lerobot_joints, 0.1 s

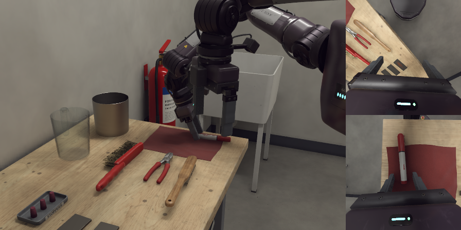R joints -33 116 -7 94 -61 37 139, 305 -490 21, -31 24 -92, 61 79 0, 50. L joints 136 -4 -121 71 -74 54 160, 512 -28 288, 0 0 -100, 0 100 0, 110. Torso joints 766. Camera 860 586 582, -36 -85 -38, -92 39 1
{"right_j1.pos": -33.0, "right_j2.pos": 116.3, "right_j3.pos": -7.1, "right_j4.pos": 94.5, "right_j5.pos": -61.4, "right_j6.pos": 37.1, "right_j7.pos": 138.9, "right_grip.pos": 46, "left_j1.pos": 135.5, "left_j2.pos": -4.1, "left_j3.pos": -121.3, "left_j4.pos": 71.2, "left_j5.pos": -74.4, "left_j6.pos": 53.5, "left_j7.pos": 159.7, "left_grip.pos": 100, "t1.pos": 766.2}

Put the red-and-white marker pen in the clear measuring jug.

{"right_j1.pos": -33.0, "right_j2.pos": 116.2, "right_j3.pos": -7.1, "right_j4.pos": 94.5, "right_j5.pos": -61.4, "right_j6.pos": 37.1, "right_j7.pos": 138.9, "right_grip.pos": 9, "left_j1.pos": 135.5, "left_j2.pos": -4.1, "left_j3.pos": -121.3, "left_j4.pos": 71.2, "left_j5.pos": -74.4, "left_j6.pos": 53.5, "left_j7.pos": 159.7, "left_grip.pos": 100, "t1.pos": 766.2}
